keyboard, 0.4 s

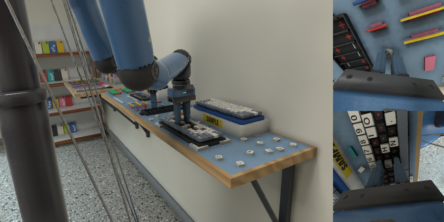R 45 277 895, 0 100 0, -89 0 -46, 27. L -84 303 1271, 0 100 0, -1 0 100, 18. Base. Camera 319, -1 26 97, 100 6 0

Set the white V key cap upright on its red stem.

R> a13 r5 s6 L> d7 r33 s24 q1 x4
